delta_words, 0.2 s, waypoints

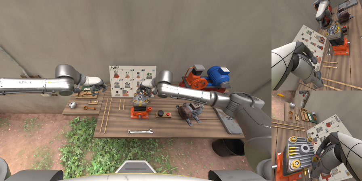R 68 563 455, 1 100 0, -76 1 65, 11, tips 16 31 122, 18 70 123, 7 47 79, -11 44 70. L -233 503 416, 0 100 0, -79 0 -61, 13, tips 16 -30 122, 18 -72 123, 7 -47 80, -11 -43 71. Base. Head 0 49. Camera 781, 0 75 66, 100 0 0

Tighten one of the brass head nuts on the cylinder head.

R right 1 away 1 ccw 19 tipleft 1t500499499i500500500m500500500r499500501 L right 0 open 1t500501500i500500500m499500500r500500500 B500500500
